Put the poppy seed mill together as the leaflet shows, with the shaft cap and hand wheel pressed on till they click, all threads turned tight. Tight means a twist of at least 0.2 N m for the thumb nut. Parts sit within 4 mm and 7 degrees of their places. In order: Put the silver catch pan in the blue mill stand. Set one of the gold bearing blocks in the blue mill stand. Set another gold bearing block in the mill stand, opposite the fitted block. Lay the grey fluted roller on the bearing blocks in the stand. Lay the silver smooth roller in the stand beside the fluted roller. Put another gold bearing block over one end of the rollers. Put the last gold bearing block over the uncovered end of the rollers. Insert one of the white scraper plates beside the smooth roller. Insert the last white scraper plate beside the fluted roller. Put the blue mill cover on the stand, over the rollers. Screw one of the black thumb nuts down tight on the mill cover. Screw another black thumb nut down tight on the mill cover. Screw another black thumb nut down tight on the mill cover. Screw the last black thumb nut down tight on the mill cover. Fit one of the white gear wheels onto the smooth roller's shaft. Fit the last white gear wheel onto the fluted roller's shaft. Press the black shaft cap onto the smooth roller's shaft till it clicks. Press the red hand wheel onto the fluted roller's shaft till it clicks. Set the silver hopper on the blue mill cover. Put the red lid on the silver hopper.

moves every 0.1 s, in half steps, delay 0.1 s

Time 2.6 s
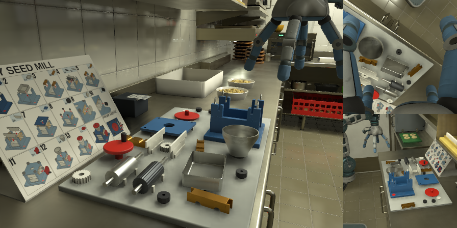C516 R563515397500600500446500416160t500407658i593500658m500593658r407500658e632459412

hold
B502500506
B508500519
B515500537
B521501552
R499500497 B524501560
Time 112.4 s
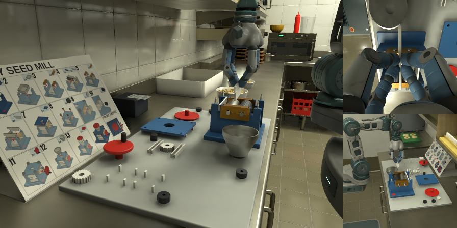C516 R549531446499600500463499593007t500488656i513500657m500514656r488500656e619459434

R572512561
R555520551
R537528534
R520528518
R507524507
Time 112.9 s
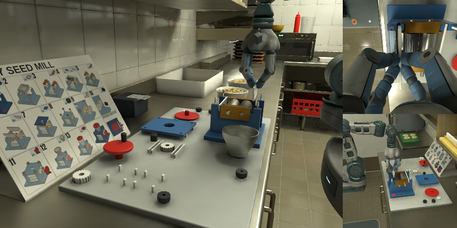C516 R565537459500600500463500593007t500488656i513500657m500514656r488500656e631460432

R501516503
Ri478499487m501481489r519499489
Ri478499487m501481489r519499489
Ri478499487m501481489r519499489
Ri478499487m501481489r519499488
R501502498i478499487m501481489r519499488
R501506498i478499487m501481489r519499488
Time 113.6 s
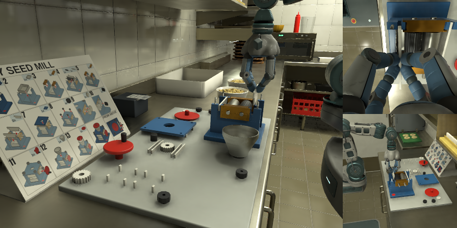C516 R565539459500600500463500593007t500488656i513500657m500514656r488500656e631460432

R498514499i478499487m502481490r519499489
R498526499i478499487m502481490r519499489
R500532500m502481489r519499488
R502530501i478499487m502481489r519499488e493496510
R502524501i478499487m502481489r519499488
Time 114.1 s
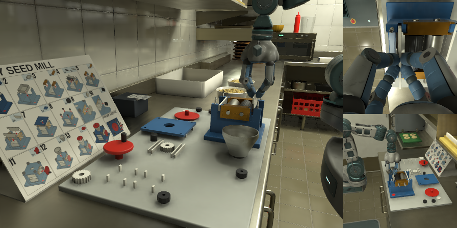C516 R565545459500600500463500593007t500488656i513500657m500514656r488500656e629459433

R500516500i478499487m502481489r519499489
R498508499i478499487m502481489r519499489
Ri478499487m502481489r519499489
Ri478499487m502481489r519499489
Ri478499487m502481489r519499489
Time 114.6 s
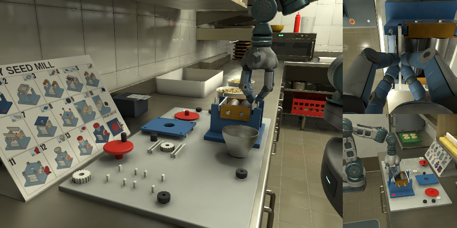C516 R565548459500600500463500593007t500488656i513500657m500514656r488500656e628459433

Ri478499487m502481489r519499489
R500504500i478499487m502481489r519499489
R500512500i478499486m502481488r519499488
R500516500i478499486m502481488r519499488
R500514500i478499487m502481489r519499489
R500508500i478499487m502482489r519499488
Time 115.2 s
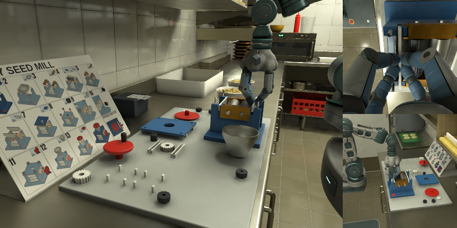C516 R565550459500600500463500593007t500488656i513500657m500514656r488500656e628459434

R500504500i478499486m502482489r519499488
Rt501512494i478499487m502482489r519499488
Ri478498487m502481489r519498488
Ri479498487m502481489r519498488
Rt500506497i489499494m501490495r510499495
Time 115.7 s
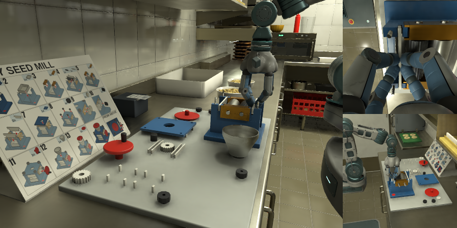C516 R565551459500600500463500593007t500488656i513500657m500514656r488500656e627459434

Rt500500499i499500500m500501500r501500500
Rt500498500i502500500m500502500r498500500
Rt500496500i504500500m500504500r496500500
Rr497500499
hold
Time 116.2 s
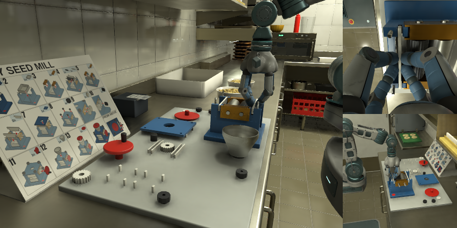C516 R565551459500600500463500593013t500484657i515500656m500516656r484500657e627459434

hold
Ri503500501m500503501
R498498499i504500501
R498496499m500504501
R500490500i504500501
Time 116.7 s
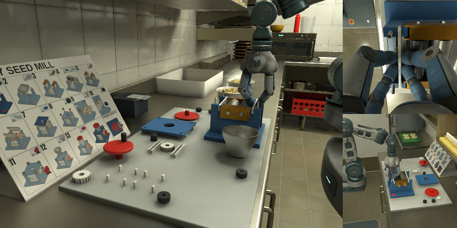C516 R565550459500600500463500593016t500483657i517500656m500517656r483500656e628459434

R500482500i503500501m500503501
R500478500t500499500i501500501m500500501r499500501
R500482500r498500501
R500488500t500498501
hold
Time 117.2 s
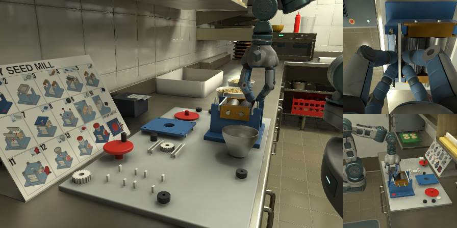C516 R565546459500600500463500593018t500482657i519500657m500519657r482500657e629459433

R500500500
Rr499500500
Rm500501500
R500496500t500488500i512500500m500512500r488500500
R500488500t500476500i524500500m500524500r476500500
R494478501500502500500t500469500i534500500m500534500r466500500
R486468503500504500500t500463500i538500500m500539500r461500500
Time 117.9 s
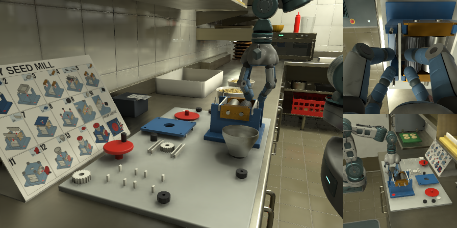C516 R565545459500600500463500593039t500470658i528500658m500528657r472500657e629459433

R470468506500508500500t500462500i540500500m500540500r460500500
R451476509500514500500t500461499i541500499m500540499r459500499
R436486511500518500500i529500499r471500499
R427494512501520503500t500486499
R427498512503520507500
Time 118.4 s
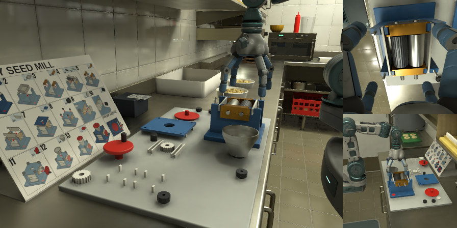C516 R553538461500600500474500597156t500412658i587500658m500587658r413500658e618459436

R427500512504522512500
R425500513506522516500m500501500
R425500513505522518500
R426502511505520518500
R426502514503520517500
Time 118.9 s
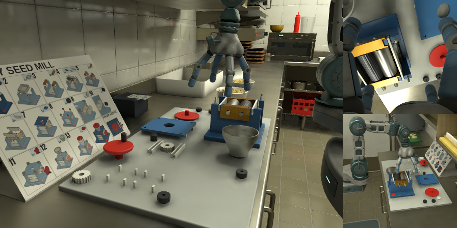C516 R533538465489599504495495600160t500410658i591500657m500590657r409500657e606459438

R426506514501520513500
R427510512501520510500e448512514
R430520512500520507500
R437530512499518504500
R440542511498516503500
